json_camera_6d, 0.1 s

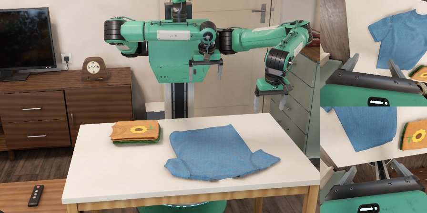R 192 -125 1638, 1 82 57, -100 6 -6, 110. L 418 4 1475, 1 82 58, -100 6 -7, 90. Base. Camera 1586, -3 -92 -39
{"right": {"position": [0.192, -0.125, 1.638], "rotation": [0.082, 0.571, -0.816, -0.996, 0.059, -0.059], "gripper": 0.110}, "left": {"position": [0.418, 0.004, 1.475], "rotation": [0.093, 0.575, -0.813, -0.996, 0.062, -0.070], "gripper": 0.090}, "base": [0.000, 0.000, 0.000]}

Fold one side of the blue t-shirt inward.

{"right": {"position": [0.210, -0.107, 1.651], "rotation": [0.096, 0.545, -0.833, -0.995, 0.049, -0.082], "gripper": 0.092}, "left": {"position": [0.422, 0.015, 1.478], "rotation": [0.184, 0.540, -0.821, -0.983, 0.089, -0.162], "gripper": 0.078}, "base": [0.000, 0.000, 0.000]}
